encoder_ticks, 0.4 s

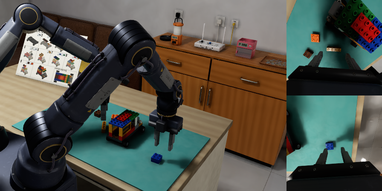R joints 27 27 10 102 -32 50 -1, 437 -362 83, 0 0 -100, 6 -100 0, 44. L joints -27 55 7 81 -27 58 -7, 484 -49 89, -1 0 -100, -83 -57 1, 76. Torso joints 521. Base. Camera -393 -779 719, 77 47 -43, 54 -84 5
2359,2359,2167,3203,1683,2613,2040,44,1745,2673,2129,2970,1743,2713,1966,76,521,0,0,2048

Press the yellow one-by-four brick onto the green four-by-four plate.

2359,2359,2167,3204,1683,2612,2041,44,1751,2700,2115,2987,1734,2664,1983,76,521,0,0,2048
